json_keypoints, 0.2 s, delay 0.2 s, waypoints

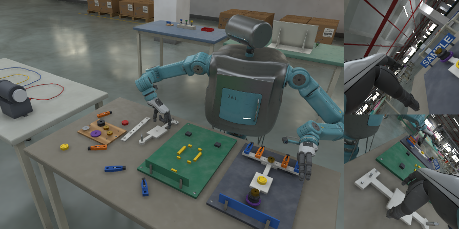R 353 -349 41, 0 -1 -100, 28 96 -1, 54, tips 15 0 125, 15 94 125, 6 43 74. L 571 290 107, 70 8 -71, -71 12 -69, 96, tips 15 12 123, 21 -106 124, 4 -106 125. Base. Camera 1366 96 748, -80 -31 -51, -37 93 2
{"right": {"points": [353.4, -348.5, 160.8, 342.7, -385.0, 41.1, 363.6, -314.0, 40.5], "thumb": [15.5, -0.4, 124.6], "index": [15.3, 94.1, 125.4], "middle": [5.8, 43.2, 74.5]}, "left": {"points": [486.9, 281.1, 192.0, 529.3, 297.1, 66.6, 612.2, 283.3, 146.6], "thumb": [15.2, 12.0, 123.1], "index": [21.2, -105.7, 124.2], "middle": [4.1, -106.2, 125.3]}, "base": [0.0, 0.0, 0.000]}

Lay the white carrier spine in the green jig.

{"right": {"points": [351.7, -347.9, 136.8, 342.6, -385.2, 17.2, 363.6, -313.7, 16.5], "thumb": [15.4, -0.4, 124.5], "index": [15.3, 94.9, 125.3], "middle": [5.8, 43.2, 74.4]}, "left": {"points": [486.9, 281.4, 192.1, 529.4, 297.3, 66.7, 612.3, 283.6, 146.7], "index": [21.2, -105.6, 124.3], "middle": [4.1, -106.1, 125.3]}}
